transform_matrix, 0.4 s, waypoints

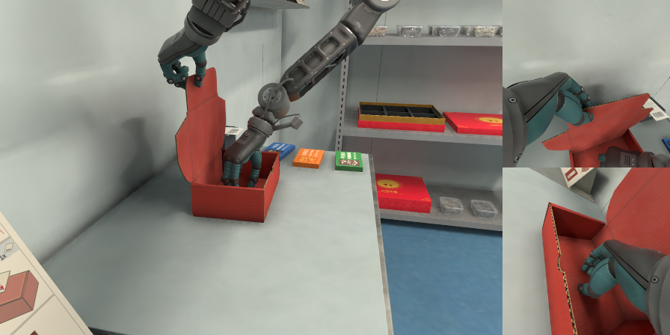R 168 -8 875, 1 1 -100, 60 80 1, 27, tips 16 28 124, 24 69 126, 6 69 126, -10 40 66. L 255 70 1137, 2 -56 -83, -100 -3 0, 8, tips 15 -34 125, 24 -58 126, 6 -57 126, -10 -40 66. Base. Camera -63 823 1254, 23 -91 -35, -97 -25 0
right matrix: -0.804 0.595 0.011 0.168 0.595 0.804 0.006 -0.008 -0.006 0.012 -1.000 0.875; gripper: 0.027; thumb: 0.016 0.028 0.124; index: 0.024 0.069 0.126; middle: 0.006 0.069 0.126; ring: -0.010 0.040 0.066
left matrix: 0.024 -0.999 0.021 0.255 -0.825 -0.032 -0.564 0.070 0.564 -0.003 -0.825 1.137; gripper: 0.008; thumb: 0.015 -0.034 0.125; index: 0.024 -0.058 0.126; middle: 0.006 -0.057 0.126; ring: -0.010 -0.040 0.066
base: 0.000 0.000 0.000

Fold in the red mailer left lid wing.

right matrix: -0.806 0.592 0.010 0.164 0.592 0.806 0.001 -0.011 -0.007 0.006 -1.000 0.867; gripper: 0.041; thumb: 0.014 0.016 0.126; index: 0.025 0.074 0.127; middle: 0.006 0.070 0.127
left matrix: 0.025 -0.999 0.020 0.255 -0.825 -0.032 -0.564 0.070 0.564 -0.002 -0.826 1.138; gripper: 0.000; thumb: 0.015 -0.039 0.124; index: 0.024 -0.052 0.125; middle: 0.006 -0.053 0.125; ring: -0.010 -0.040 0.067
